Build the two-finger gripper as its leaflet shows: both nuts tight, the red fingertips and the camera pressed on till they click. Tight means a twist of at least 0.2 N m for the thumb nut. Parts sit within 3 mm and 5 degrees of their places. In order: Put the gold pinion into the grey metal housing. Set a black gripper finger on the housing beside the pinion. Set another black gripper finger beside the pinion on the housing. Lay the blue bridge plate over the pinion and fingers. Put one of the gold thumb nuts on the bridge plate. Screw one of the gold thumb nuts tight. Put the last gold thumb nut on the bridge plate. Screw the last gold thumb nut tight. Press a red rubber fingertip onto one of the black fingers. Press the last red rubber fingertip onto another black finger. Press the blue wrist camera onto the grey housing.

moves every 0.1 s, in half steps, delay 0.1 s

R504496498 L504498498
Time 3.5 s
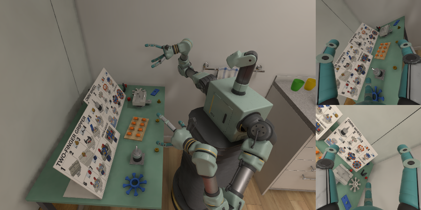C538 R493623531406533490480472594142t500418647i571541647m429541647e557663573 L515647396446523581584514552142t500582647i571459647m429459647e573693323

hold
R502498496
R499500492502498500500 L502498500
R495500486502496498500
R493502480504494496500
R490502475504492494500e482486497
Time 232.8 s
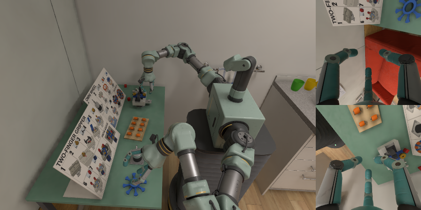C538 R489675511500600500454500589034t500475646i522512646m478513646e547617550 L483652343431570484557567547059t500538646i532481647m468481647e544634289

R512496471500420500500
R512496473498434500500
R511498481500454500500
R507498487500470500500
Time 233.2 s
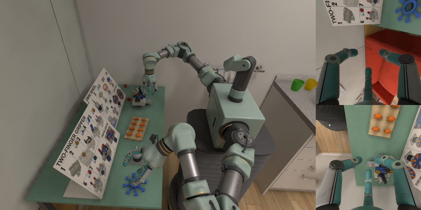C538 R491674504500600501413500549034t500475646i522512646m478513646e546615549 L483652343431570484557567547059t500538646i532481647m468481647e544634289

hold
hold
hold
hold
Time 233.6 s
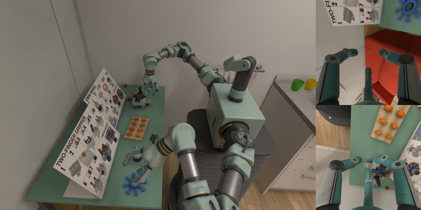C538 R492674503500600501407500537034t500475646i522512646m478513646e545615549 L483652343431570484557567547059t500538646i532481647m468481647e544634289

hold
hold
R504498502
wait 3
B500500501
B501496507
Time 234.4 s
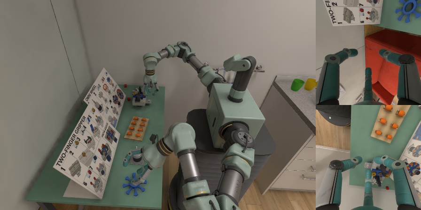C538 R492674503500600500407500537034t500475646i522512646m478513646e545615549 L483652343431570484557567547059t500538646i532481647m468481647e544634289

B503489520
B505480536
B508472549
B510465560
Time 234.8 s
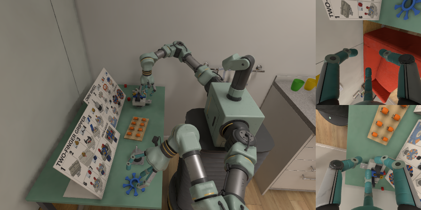C538 R485674500500600501405500530034t500475646i522512646m478513646e538615550 L488653339432571479554567551059t500538646i532481647m468481647e550634291

B511461569
B512458576
B513457578
B514458577
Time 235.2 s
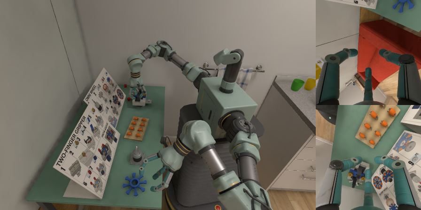C538 R468674492500600500401500511034t500475646i522512646m478513646e511615551 L502652336438570466543567561059t500538646i532481647m468481647e572634299

B513460572
B511464565
B508469555
B506476543
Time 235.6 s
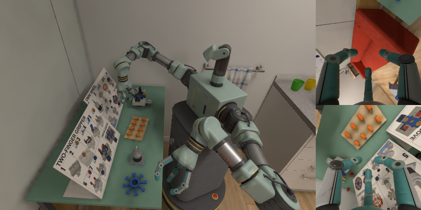C538 R451675481500600500400500491034t500475646i522512646m478513646e481615546 L515652333446571455530567568059t500538646i532481647m468481647e593634312

B504484528
B502493513
hold
hold
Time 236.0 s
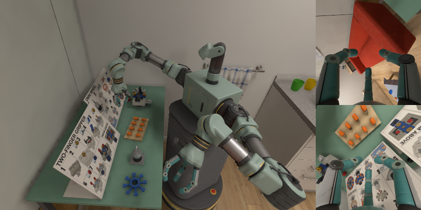C538 R447675476500600500401500484034t500475646i522512646m478513646e469615542 L521652334449570451525567570059t500538646i532481647m468481647e602634319

hold
hold
hold
hold
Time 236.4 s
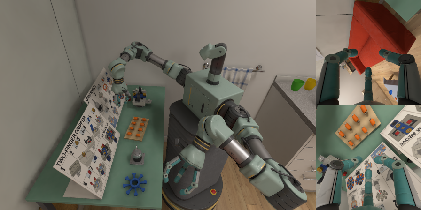C538 R447674475500600500401500484034t500475646i522512646m478513646e470615542 L522652333449570451525567570059t500538646i532481647m468481647e601634318

hold
hold
R501500512500510500500
R498502528500526500500
R496508552502552500500
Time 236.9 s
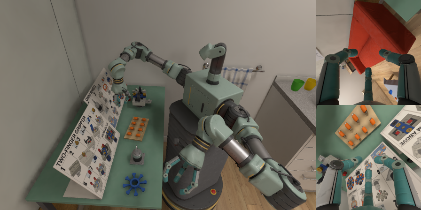C538 R447674476500600500401500485034t500475646i522512646m478513646e470615542 L521652333449571451525567570059t500538646i532481647m468481647e601634319

R493510571502574502500
R492514579502590502500
R492512577502594502500
R493512571504596502500
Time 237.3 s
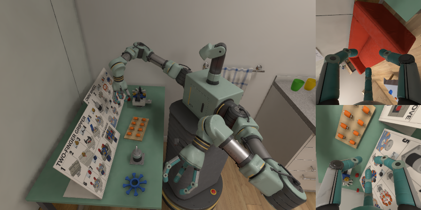C538 R445677487500600502403499525034t500475646i522512646m478513646e473619551 L521652333449570451525567570059t500538646i532481647m468481647e601634319

R493510567504594502500
R493510565504594504500
R495510563504594504500
R496510560504594504500
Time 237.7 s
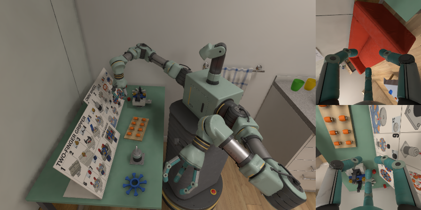C538 R444679498500600503429498570034t500475646i522512646m478513646e477623559 L521652333449570451525567570059t500538646i532481647m468481647e601634319

R494508559504594504500
R494508559504594504500
R494508557504594506500
R496508554504594506500
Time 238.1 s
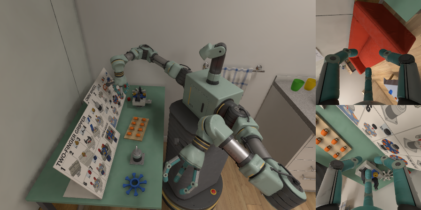C538 R442681509501600505480495598034t500475646i522512646m478513646e481628565 L521652333449570451525567570059t500538646i532481647m468481647e601634318

R496508554505594508500
R496508552505594508500
R496508552505594508500
R496508552505594508500
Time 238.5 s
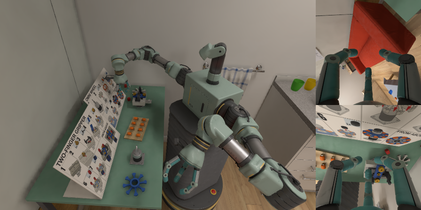C538 R441683520501600508545493589034t500475646i522512646m478513646e485632570 L521652333449570451525567570059t500538646i532481647m468481647e601634318

R496506552505594508500
R496508552505594508500
R496508550505594508500
R496508550505594510500
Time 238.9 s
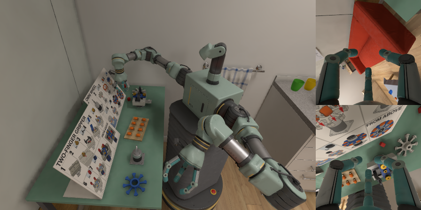C538 R440685530502600509587494548034t500475646i522512646m478513646e488635574 L521652333449570451525567570059t500538646i532481647m468481647e601634318

R496506550505594510500
R496506550505594512500
R496506550505594512500
R496508552505594512500
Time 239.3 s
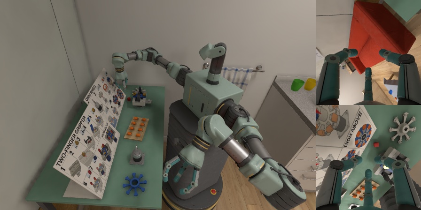C538 R439687538502599511600498498034t500475646i522512646m478513646e491638577 L521652333449570451525567570059t500538646i532481647m468481647e601634318

R496508552505592512500
R496508552505592512500
R496508552505592512500
R496506552505594512500
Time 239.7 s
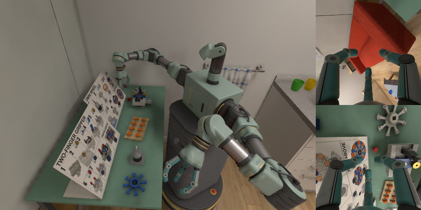C538 R437689548502599513578507437034t500475646i522512646m478513646e495640579 L521652333449570451525567570059t500538646i532481647m468481647e601634318

R496508552507594512500
R494506555507594514500
R494508557507594514500
R494508557505592516500
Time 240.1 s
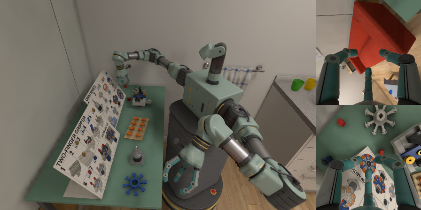C538 R436691558503599515529513405034t500475646i522512646m478513646e497641581 L521652333449570451525567570059t500538646i532481647m468481647e601634318

R496508558505592516500
R496508560505592516500
R495508563507594516500
R493510563507594518500
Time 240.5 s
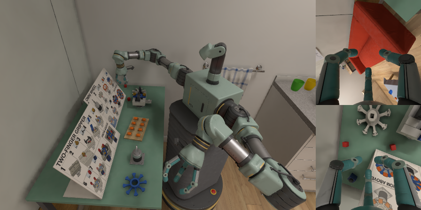C538 R435693568503599516478516404034t500475646i522512646m478513646e499642583 L521652333449570451525567570059t500538646i532481647m468481647e601634318

R493510565507592518500
R493510571505592518500
R493510573505590518500
R495510569505580516500
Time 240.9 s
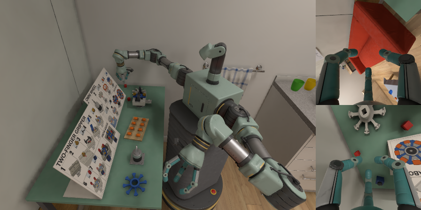C538 R433695579503598518427515433034t500475646i522512646m478513646e500643583 L521652333449570451525567570059t500538646i532481647m468481647e601634318

R496508558505564514500
R497504542505546510500
R500502528505530508500
R501498514502514504500
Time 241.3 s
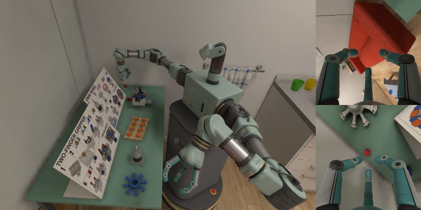C538 R432697592503598520403508478034t500475646i522512646m478513646e500643583 L521652333449570451525567570059t500538646i532481647m468481647e601634318

hold
R502496500
hold
hold
hold
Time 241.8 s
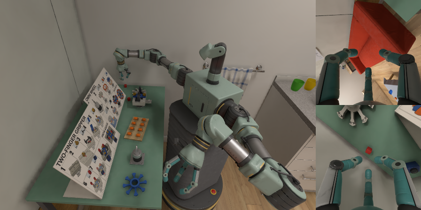C538 R431698594503598520402507484034t500475646i522512646m478513646e500643583 L521652333449570451525567570059t500538646i532481647m468481647e601634318

hold
R504496498
hold
R504496498
hold
R502496498
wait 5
R504510504
R505528508500502500500
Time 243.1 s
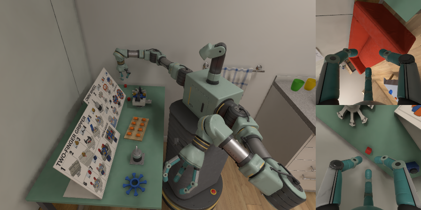C538 R431698594503598520402507484034t500475646i522512646m478513646e500643583 L521652333449570451525567570059t500538646i532481647m468481647e601634318

R507552514
R507566518
R507572518500502502500
R507568516
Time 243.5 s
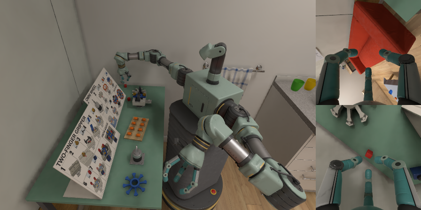C538 R432708596504598520401507485034t500475646i522512646m478513646e500644583 L521652333449570451525567570059t500538646i532481647m468481647e601634318

R505556512
R505544510
R504530506
R504518504
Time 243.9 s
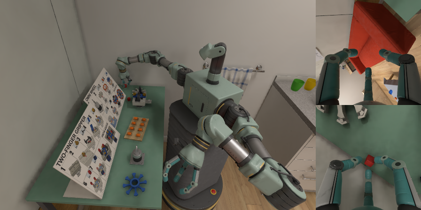C538 R432718599503598521401506486034t500475646i522512646m478513646e499645583 L521652333449570451525567570059t500538646i532481647m468481647e601634318

hold
R502500500
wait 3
Rt500505500i497498500m504498500
hold
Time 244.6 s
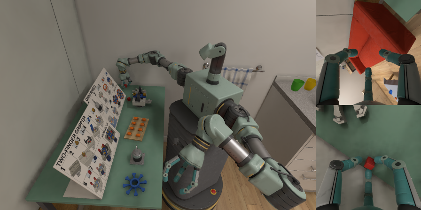C538 R432720599503598520401506486034t500475646i522512646m478513646e499645582 L521652333449570451525567570059t500538646i532481647m468481647e601634318

Rt500505500m504498500
Rt500505500i497498500m504497500
Rt500505500i497498500m504497500
Rt500505500i497498500m504497500
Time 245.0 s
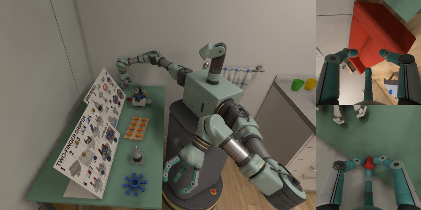C538 R432720599503598520401506486026t500480646i519511646m482511646e499645582 L521652333449570451525567570059t500538646i532481647m468481647e601634318

Rt500505500i496498500m504498500
Rt500505500i500501500m500501500
Rt500502499i497499499m504498498
Rt500506496i490495495m511494494
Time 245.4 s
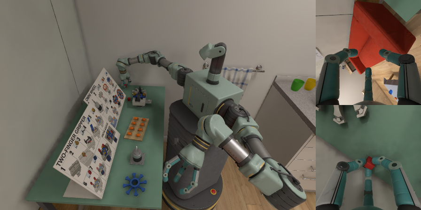C538 R433720599503598520401506486018t500486647i517509647m485509647e499645582 L521652333449570451525567570059t500538646i532481647m468481647e601634318

Rt500510494i484490491m517490490
Ri484491491
Rt500510495
Rm515493492
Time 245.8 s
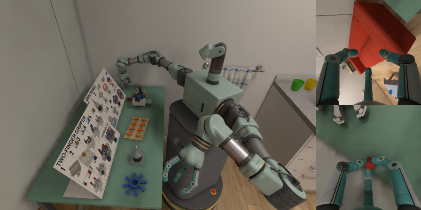C538 R432720599503598520401506486014t500487645i516508646m487507645e499645582 L521652333449570451525567570059t500538646i532481647m468481647e601634318

hold
hold
R502478496
R501454490500498500500
R500412478500486498500
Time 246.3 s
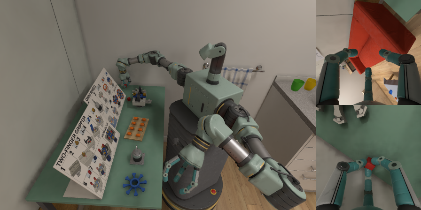C538 R432720599503598520401506486014t500488645i516508646m487507646e499645583 L521652333449570451525567570059t500538646i532481647m468481647e601634318

R500378466498468494500
R499356452495446490500
R500356442493428486500
R500372424493416484500i484493491
